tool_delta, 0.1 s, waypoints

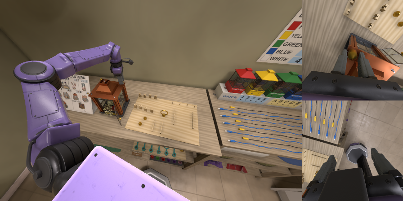R 612 293 82, 0 100 0, 32 0 -95, 94. L -210 460 568, 0 100 0, 7 0 -100, 30. Base. Head 26 50. Camera 693, 0 77 64, 100 0 0

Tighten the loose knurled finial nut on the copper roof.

R500500500500499498500 L500500499500500377500 B500500500 E499499
